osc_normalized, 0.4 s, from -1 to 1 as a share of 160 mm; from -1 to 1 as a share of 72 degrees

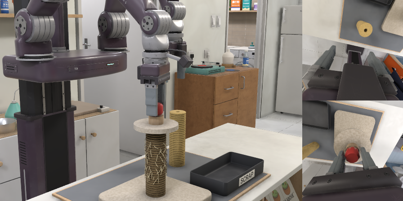R 552 -183 273, 0 1 -100, 29 -96 0, 46. L 393 129 308, 0 0 -100, 0 -100 0, 94. Base. Camera 1158 -997 508, -59 78 -20, 79 61 0

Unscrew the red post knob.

[-0.001, 0.002, 0.000, -0.004, -0.003, -0.035, 0.88, 0.000, 0.000, 0.000, 0.000, 0.000, 0.000, -1.00, 0.000, 0.000, 0.000]
